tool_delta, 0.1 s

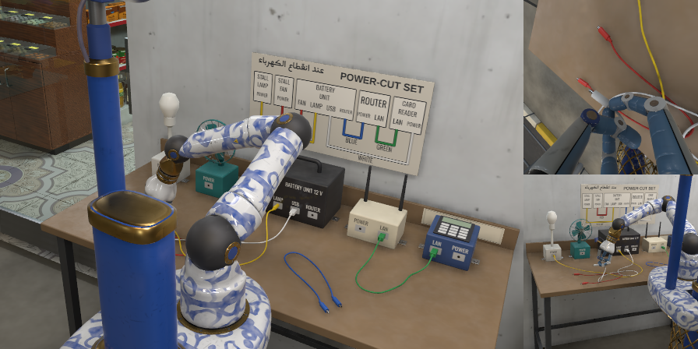R -286 808 1385, -38 91 18, 83 42 -38, 14, tips 0 28 100, 9 1 135, -8 1 135. Base. Camera 894, 2 43 90, 100 -4 0

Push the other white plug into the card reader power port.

R504535485500501501486t500500499i490499494m510498493 B500500500
